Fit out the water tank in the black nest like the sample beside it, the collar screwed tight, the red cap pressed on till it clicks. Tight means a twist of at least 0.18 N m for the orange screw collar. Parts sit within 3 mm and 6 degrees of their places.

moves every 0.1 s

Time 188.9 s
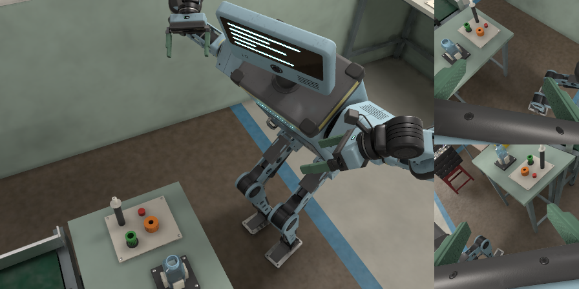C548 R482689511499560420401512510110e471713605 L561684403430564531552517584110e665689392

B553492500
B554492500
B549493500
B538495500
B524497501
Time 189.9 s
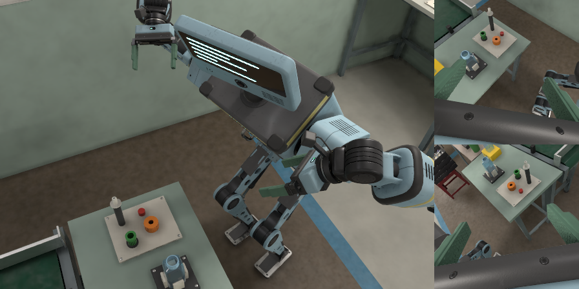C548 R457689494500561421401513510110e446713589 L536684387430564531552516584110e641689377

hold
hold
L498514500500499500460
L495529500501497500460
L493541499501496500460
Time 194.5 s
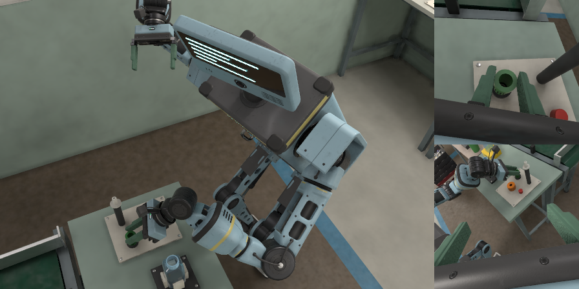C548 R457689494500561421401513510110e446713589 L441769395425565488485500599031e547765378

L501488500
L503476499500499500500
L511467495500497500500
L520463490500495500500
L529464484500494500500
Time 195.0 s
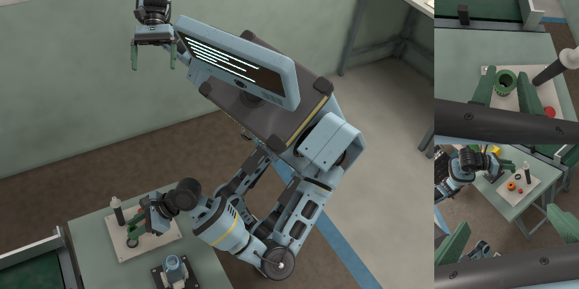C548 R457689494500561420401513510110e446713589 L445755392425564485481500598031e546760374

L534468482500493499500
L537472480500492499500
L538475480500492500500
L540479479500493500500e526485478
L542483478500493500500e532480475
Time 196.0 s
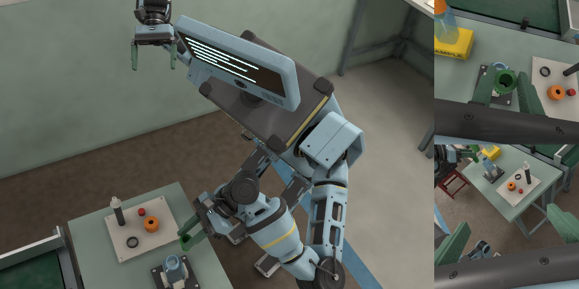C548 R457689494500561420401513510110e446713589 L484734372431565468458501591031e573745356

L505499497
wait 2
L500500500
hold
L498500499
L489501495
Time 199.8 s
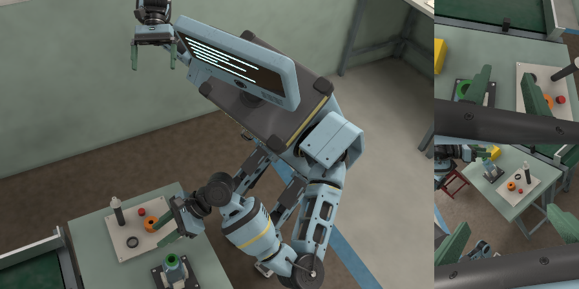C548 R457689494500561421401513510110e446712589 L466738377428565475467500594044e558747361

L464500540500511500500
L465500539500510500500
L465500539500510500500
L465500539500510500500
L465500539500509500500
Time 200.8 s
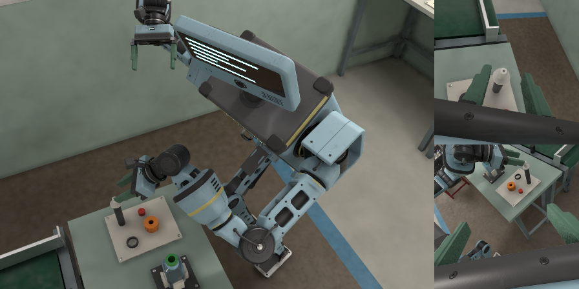C548 R457689494500561421401513510110e446712589 L435738412425566497496500600044e530743378

L500500499
L499501499500500500485
L495508499
L490517499
L488521498
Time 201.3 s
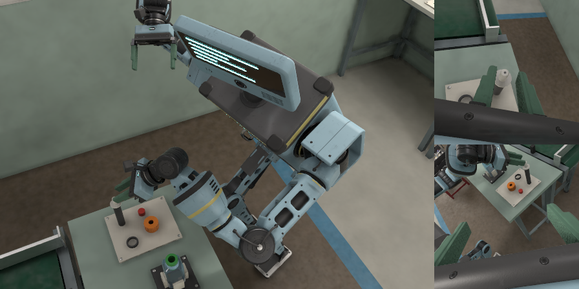C548 R457689494500561421401513510110e446713589 L433742412424565497496500600029e530745378

L488520498
L492513499
hold
hold
hold
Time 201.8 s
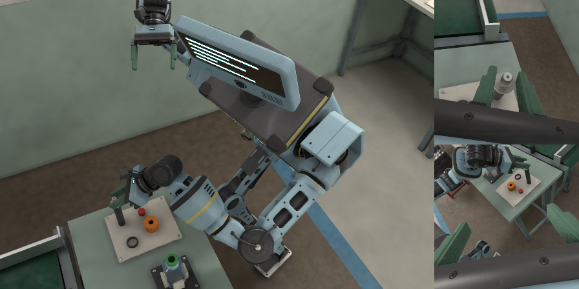C548 R457689494500561421401513510110e446713589 L429748411424565497496500600029e530747380

L500500500500500500471
hold
hold
hold
hold
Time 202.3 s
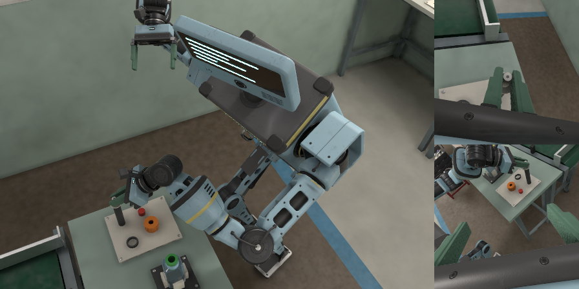C548 R457689494500561421401513510110e446713589 L429748411424565497496500600012e530747380

L500490500
L501477500
L501464500
L501455500
L501450501
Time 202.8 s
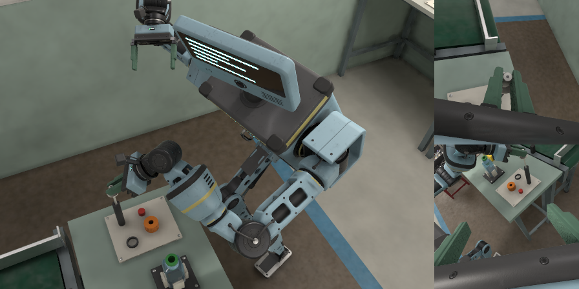C548 R457689494500561421401513510110e446713589 L429731411424565497496500600012e527739380

L501450501
L506454495500498500500
L513461486500494500500
L523476474500490500500
L532491466500487500500
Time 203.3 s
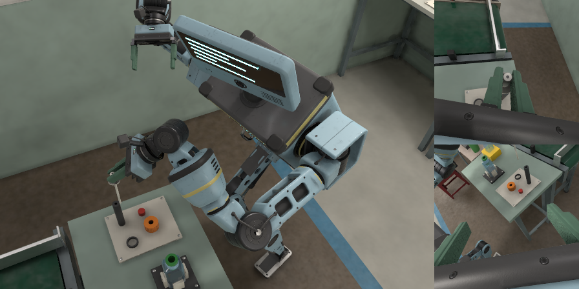C548 R457689494500561420401513510110e446713589 L437711403425565489486500599012e525725377

L536499461501485500500
L537502461501485500500e529499474
L537503462500487500500e534496472
L536502463500488500500e536491473
L530502469500490499500e532492478
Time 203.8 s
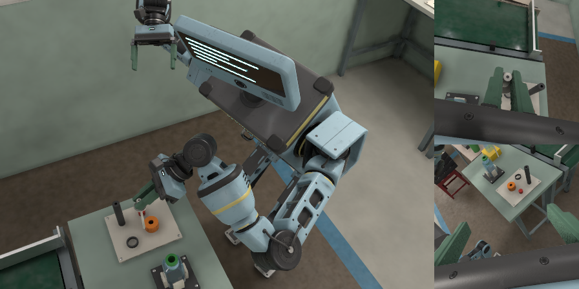C548 R457689494500561420401513510110e446713589 L457712383429565471461499592012e542724364

L523501477500493499500
L513501487
L505501494500499500500
L501500498
hold
hold
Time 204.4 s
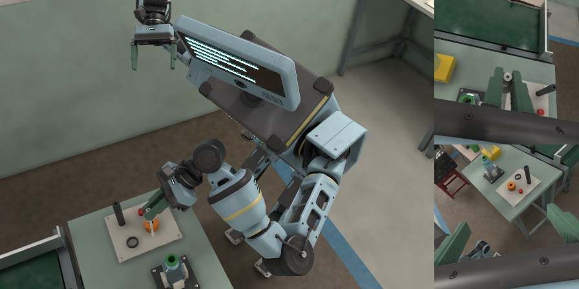C548 R457689494500561421401513510110e446713589 L462712378431565468458500591012e548723360

hold
L509501490
L519502480
L526503472
L526505471
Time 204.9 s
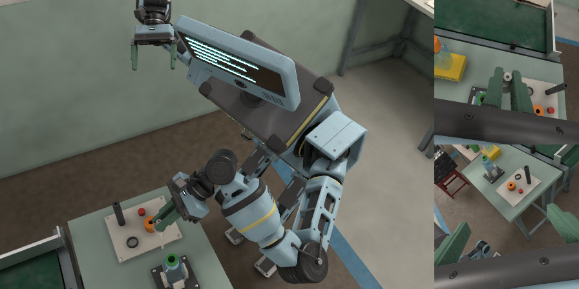C548 R457689494500561420401513510110e446713589 L470713369431565468458499591012e557725356

L519512480500499499500
L509520490
L502526496
L500528499
L500531500
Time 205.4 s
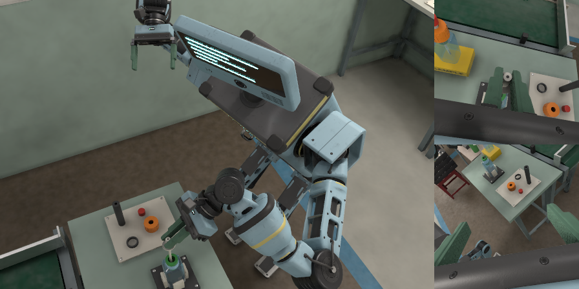C548 R457689494500561420401513510110e446713589 L474725365432565467457500590012e567732354

L500532500
L499533500
L499531500
L500524500
L500518499
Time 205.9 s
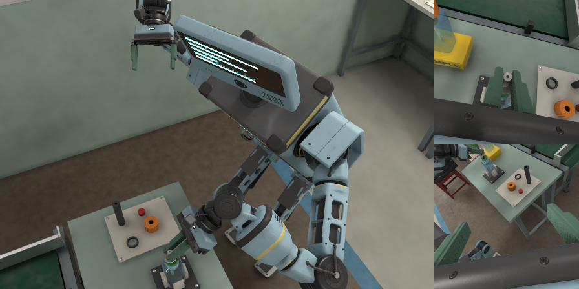C548 R457689494500561421401513510110e446713589 L474741365432565467457500590012e572742355

L500515500
L500513500
L500508500
L500505500
hold
hold
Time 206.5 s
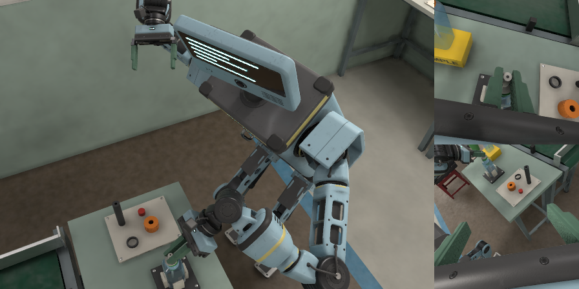C548 R457689494500561420401513510110e446713589 L474744365431565467457500590012e574744356

L500500499500500500500
hold
hold
hold
L499501500500500500540
L499501500500500500540
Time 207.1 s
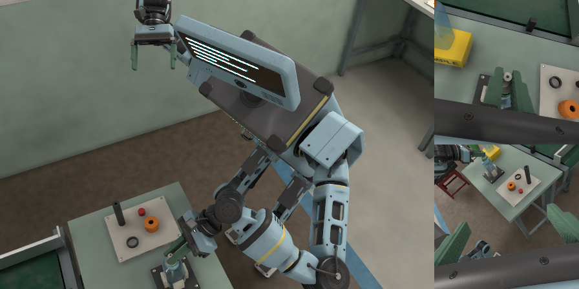C548 R457689494500561420401513510110e446713589 L474744365431565467457500590016e574744356

L500500500500500500540
L500499500500500500535
hold
L500500500
hold
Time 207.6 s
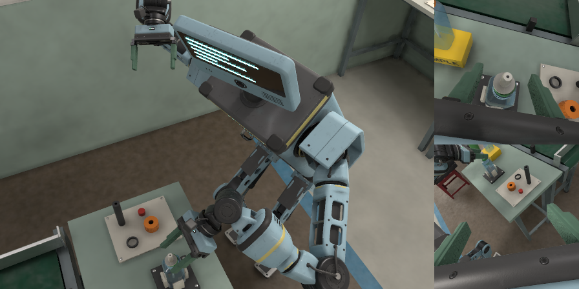C548 R457689494500561421401513510110e446713589 L474744365431565467457500590065e574744356

L502492501
L504482503501500499500
L501478510505494497500
L496482519511485493500e458480504
L490491526516480490500e450469507
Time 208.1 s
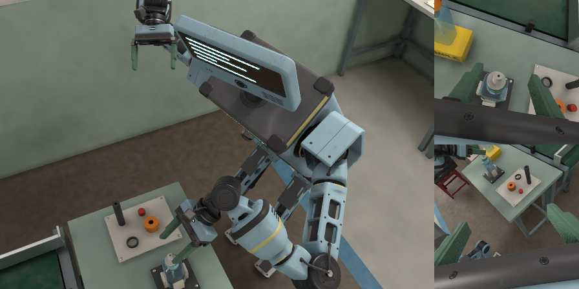C548 R457689494500561421401512510110e446712589 L474737369438571466448495585065e564738356

L488499529518477488500e453462509
L487505530518476488500e457462512
L486508530518476488500e463465514
L485514532518476488500e466471517
L484520535518476489500e469477519
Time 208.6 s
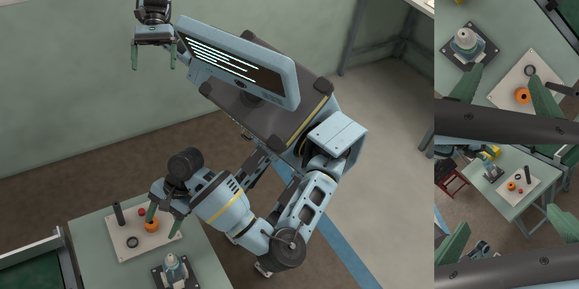C548 R457689494500561421401513510110e446712589 L467739385471592473414488550065e542720363

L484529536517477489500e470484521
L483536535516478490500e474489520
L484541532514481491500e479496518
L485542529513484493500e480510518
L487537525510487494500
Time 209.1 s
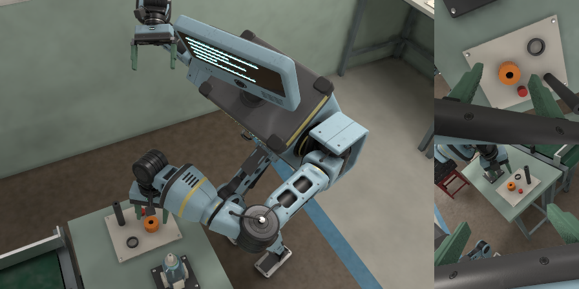C548 R457689494500561421401513510110e446712589 L458759403495600493401496510065e528716374

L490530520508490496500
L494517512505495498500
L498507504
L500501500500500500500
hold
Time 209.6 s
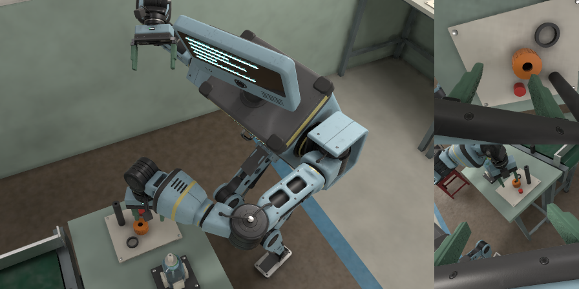C548 R457689494500561421401513510110e446713589 L455767409500600500400500501065e524722378

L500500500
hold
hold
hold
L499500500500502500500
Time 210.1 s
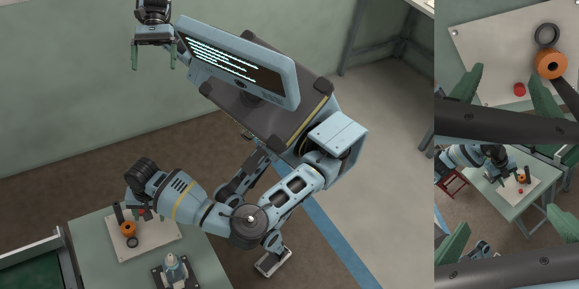C548 R457689494500561421401513510110e446713589 L455767409500600500400500501065e524722378

L497499499500512500500
L495499498500524500500
L492499498500536500500
L490499498499545500500
L489499497499549500500
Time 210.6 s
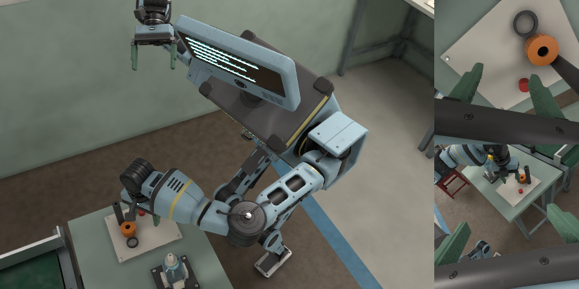C548 R457689494500561421401513510110e446713589 L452767408500600500413500550065e523720380

L488498497500549499500
L488498497500549499500
L488499497499549500500
L487500496499549500500
L486499496500549500500
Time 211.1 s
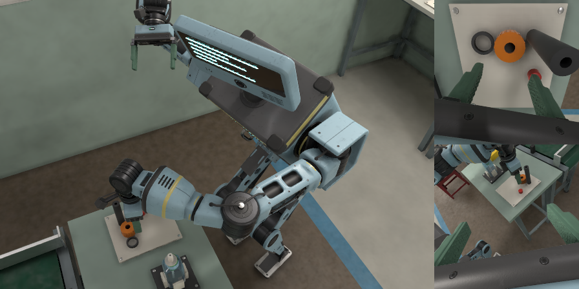C548 R457689494500561421401513510110e446713589 L445766406501600500487500599065e519718385

L486499496500550500500
L486499496500548500500
L488500497500540500500
L491500498499530500500
L495500499499517500500
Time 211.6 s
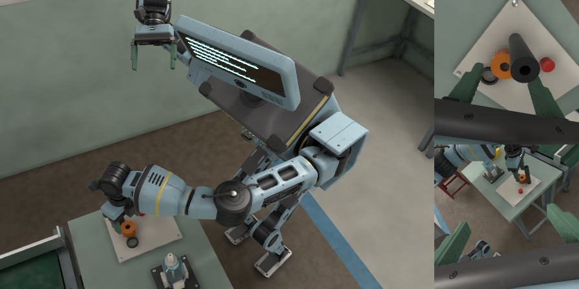C548 R457689494500561421401513510110e446713589 L439766404501600500557499582065e514716392

hold
hold
hold
L501511498500500501495
L501522497
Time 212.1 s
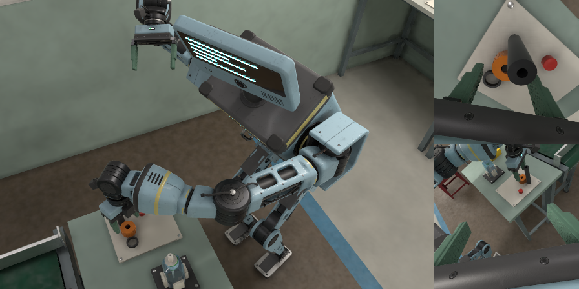C548 R457689494500561420401513510110e446713589 L438767404500600499565500576060e514716391

L501525498
L500520499
L500512500
hold
hold
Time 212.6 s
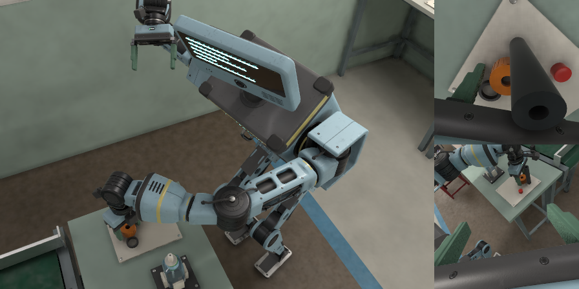C548 R457689494500561421401513510110e446713589 L439776403500600500565501576060e515721391

L500500500
L500500500501500500460
L500500500501500500460
L500500500500500500460
hold
L500500500
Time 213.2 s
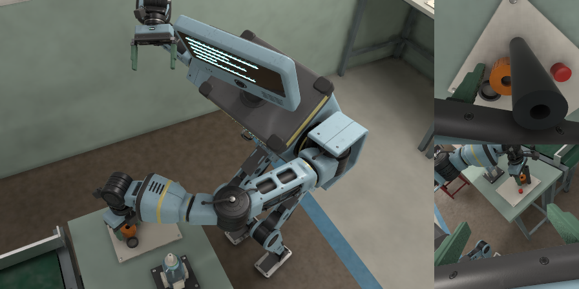C548 R457689494500561421401513510110e446713589 L439776403500600500565500576060e515721391

hold
L500500500500500500460
L500500500500500500490
L500498500500500500490
L501488499500500500490
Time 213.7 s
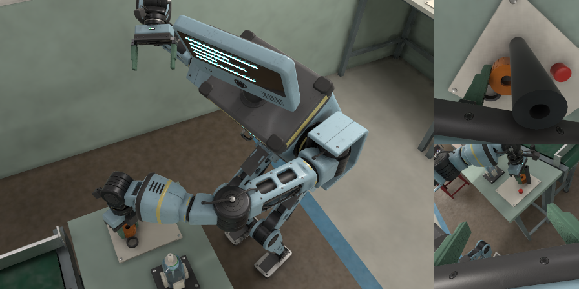C548 R457689494500561421401513510110e446713589 L439776403500600500565500576043e515721391

L503476497500499500500
L509465491500494500500
L514460485500486500500
L517461482500472500500
L518466482500460500500
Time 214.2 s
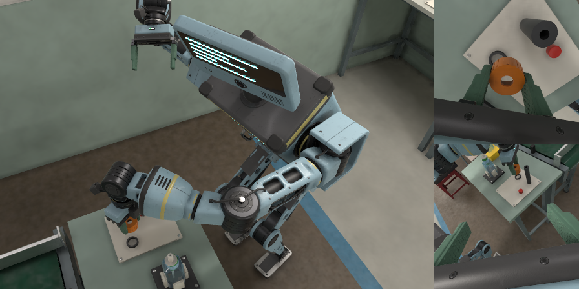C548 R457689494500561420401513510110e446713589 L444758397499600500546501589043e519712384

L519468482501455500500
L520469482501455500500
L520472481500454500500
L521476480500454500500e518482484
L522480478501454500500e523480482
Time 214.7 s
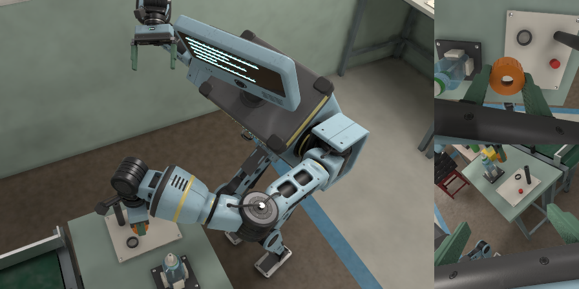C548 R457689494500561420401513510110e446713589 L455742387500600500463500593043e529704374

L524483476501454500500e525478483
L525488475500454500500e525485483
L526491474500454500500e528492482
L527494473501454500500e528497482
L526496474501456500500e528497484
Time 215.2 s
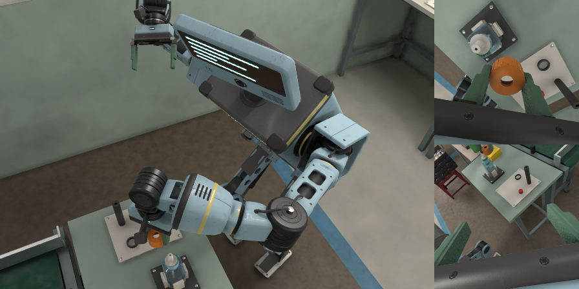C548 R457689494500561420401513510110e446713589 L469736374500600500405500532043e543697365

L522504479500464500500
L515510485500474500500
L507516492500486500500
L502519497
L500514500
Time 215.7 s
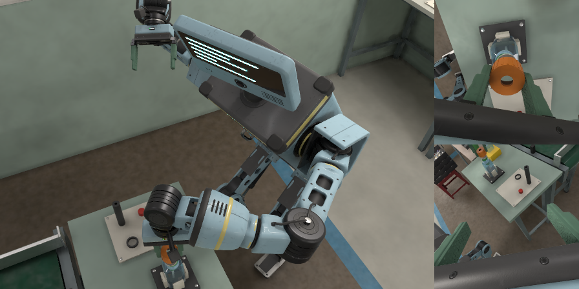C548 R457689494500561420401513510110e446713589 L476742367500600500400500492043e551700360

L500506500
hold
hold
hold
L500500498
L501501497
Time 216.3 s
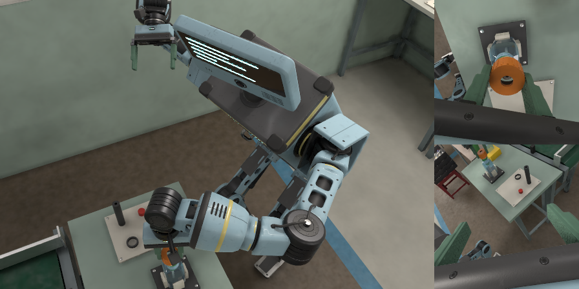C548 R457689494500561421401513510110e446713589 L476743366500600500400500492043e551701359

L501503497
L501504499
L501504502
L502503503
L501504502
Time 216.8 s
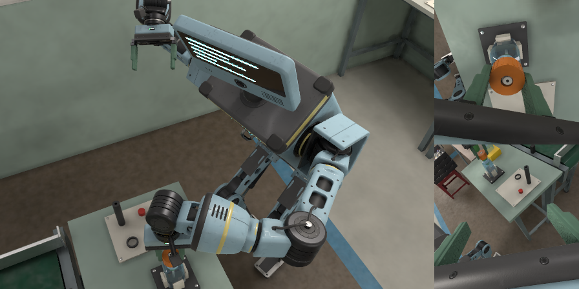C548 R457689494500561421401513510110e446713589 L477745366500600500400500492043e552702359

L500507500
L500508500
L500508500
hold
hold
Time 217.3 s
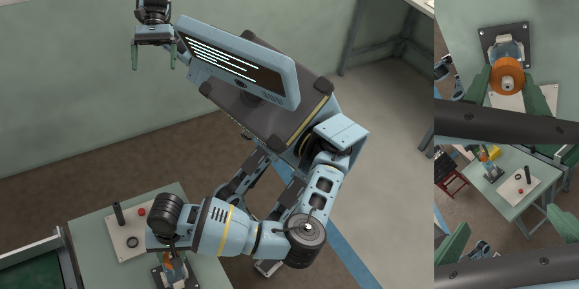C548 R457689494500561420401513510110e446713589 L477748367500600500400500492043e552703359

hold
L500501500500514500500
L500501499500529500500
L501501499500542500500
L501501499500551500500
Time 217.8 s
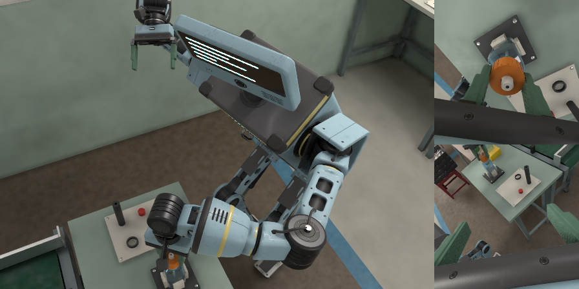C548 R457689494500561420401513510110e446713589 L477748367500600500408500539043e552704358

L501501499500555500500
L500501499499555500500
L500501499499556499500e500501500
L500501499499556499500
L500501499499555499500
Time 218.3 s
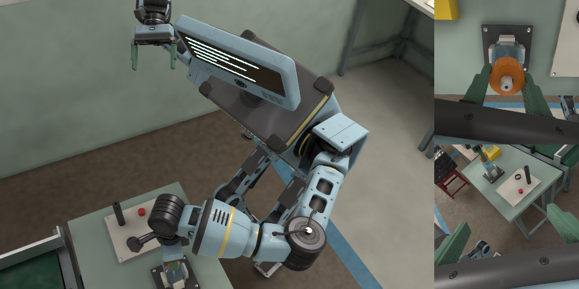C548 R457689494500561420401513510110e446713589 L477749366500600500487500599043e553706358

L500501498499555499500
L500501498499556499500
L500502498499556499500
L500502498499556499500e501499500
L499501498499556500500
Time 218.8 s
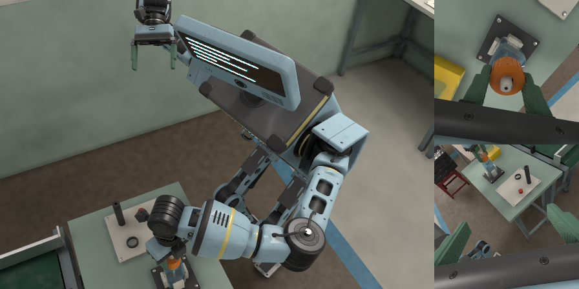C548 R457689494500561421401513510110e446713589 L477749366500600501579499561043e552707358

L499501498498555500500
L499501499498556500500
L498501499499556500500
L498501499499556500500
L498501500499555500500
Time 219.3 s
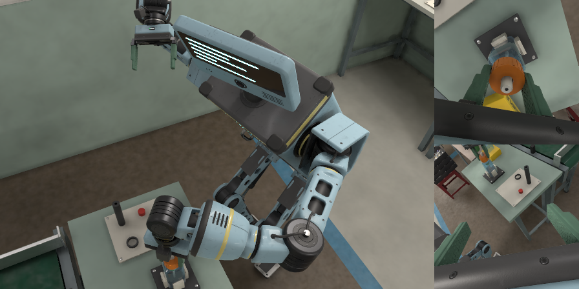C548 R457689494500561420401513510110e446713589 L477749366500600501596500472043e552708358

L499501500499555500500
L499501500499556500500e500499500
L499501500499555500500
L499501500499546500500
L499501500499535500500
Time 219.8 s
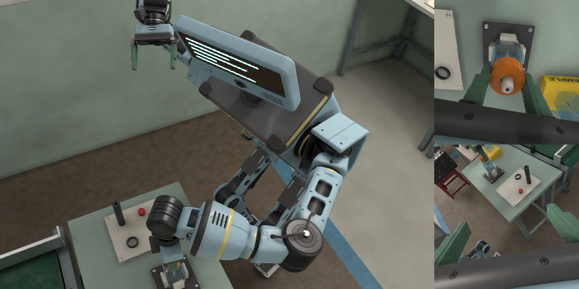C548 R457689494500561420401513510110e446713589 L476749366500600501524501403043e551708358

L499501500499520500500
hold
hold
hold
L500501499499486500510
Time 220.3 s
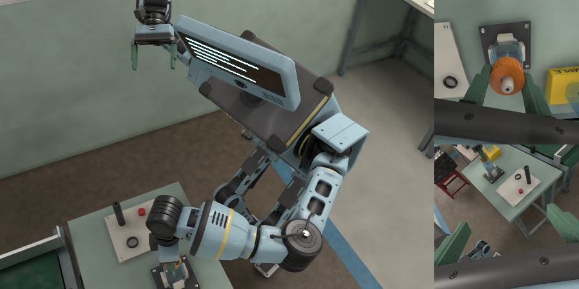C548 R457689494500561420401513510110e446713589 L476749366500600501515501401043e551708358

L500501500499471500500e502495500
L500501500499458501500e504486500
L500499500500449501500
L500499500501444501500
L500501500501443501500
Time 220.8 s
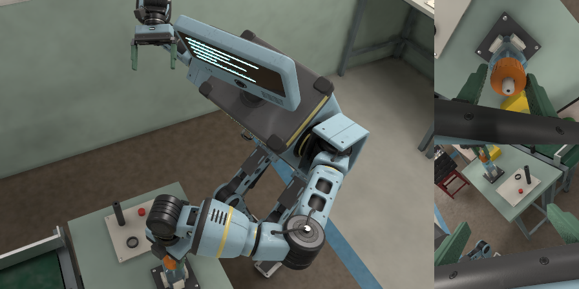C548 R457689494500561421401513510110e446713589 L476749366500600500586500449053e552705358

L501501500500443501500
L501500500500443500500e502496500
L501499500501443501500
L501499501501443501500
L501500500501443501500
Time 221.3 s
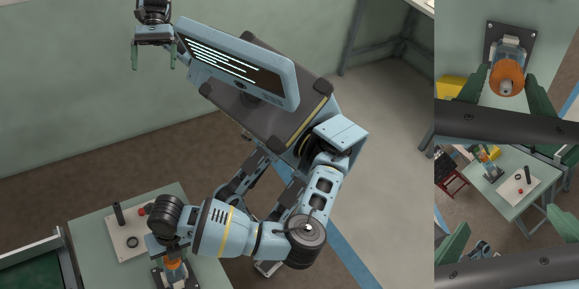C548 R457689494500561421401513510110e446712589 L477749366500600500586500551053e553704358

L500501500500443500500e501494500
L500500500500443500500
L500499500500443501500
L500501500500443501500
L500500500500444501500
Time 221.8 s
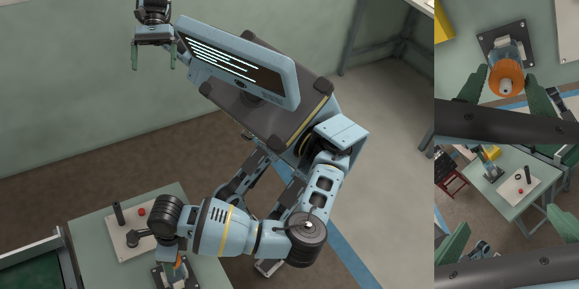C548 R457689494500561421401513510110e446713589 L477749366500600500497500600053e553702359

L500500500501444501500e500494501
L500500500501443501500
L500500500500443501500
L500500500500443501500
L500500500500443500500
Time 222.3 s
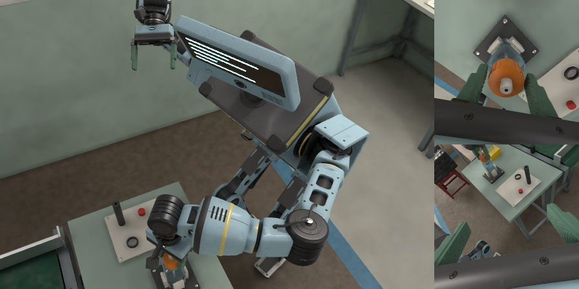C548 R457689494500561421401513510110e446713589 L477749366500600500411500546053e553700359

L500500500501442500500
L500500500501443501500e500494501
L500500500500452501500
L500500500500466500500
L500500500500482500500
